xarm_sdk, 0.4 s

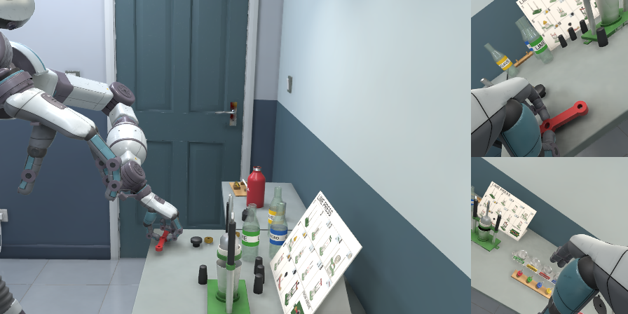R 433 -542 445, 0 0 -100, 100 0 0, 119, tips 21 -14 152, 30 130 154, 6 130 155. L 530 190 12, 3 0 -100, -100 8 -3, 8, tips 24 -37 133, 26 -76 135, 9 -54 80. Base. Camera 658 -1318 702, 7 97 -25, 100 -6 4
right.set_servo_cartesian([432.8, -542.2, 444.7, -180.0, 0.0, 90.0])
right.set_gripper_position(850)
right.move_thumb(21.3, -13.5, 151.9)
right.move_index(30.0, 129.6, 153.6)
right.move_middle(5.7, 130.2, 154.5)
left.set_servo_cartesian([529.8, 190.3, 12.4, -178.0, -0.1, -94.8])
left.set_gripper_position(58)
left.move_thumb(24.3, -36.5, 132.7)
left.move_index(26.4, -76.4, 135.0)
left.move_middle(8.7, -53.8, 79.8)
base.move(0.0, 0.0, 0.0)

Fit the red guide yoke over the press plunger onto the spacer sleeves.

right.set_servo_cartesian([432.2, -542.3, 444.7, -180.0, 0.0, 90.0])
left.set_servo_cartesian([535.3, 178.9, 104.2, -178.1, -0.1, -93.9])
left.set_gripper_position(0)
left.move_thumb(25.4, -44.5, 130.1)
left.move_index(27.5, -69.0, 132.0)
left.move_middle(8.7, -55.8, 78.4)
base.move(0.1, 0.0, 0.0)
